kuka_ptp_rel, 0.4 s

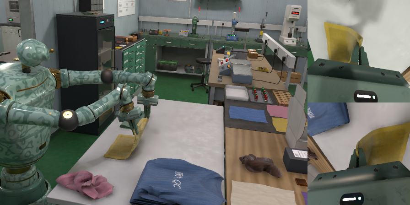R joints 90 -11 -60 55 84 -119 4, 630 69 956, 33 1 -94, -94 -1 -33, 3. L joints 102 34 -81 61 127 -120 -22, 635 290 956, 0 -1 -100, 100 1 0, 4. Torso joints 248. Base. Camera 974 -1239 1599, -18 92 -34, 98 21 5

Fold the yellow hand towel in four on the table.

R: PTP_REL {A1 -1.32, A2 1.46, A3 -1.06, A4 4.62, A5 -0.37, A6 -1.10, A7 2.98}
R: GRIP(0.0)
L: PTP_REL {A1 -0.32, A2 1.42, A3 -0.21, A4 2.97, A5 0.09, A6 0.43, A7 1.31}
L: GRIP(0.8)
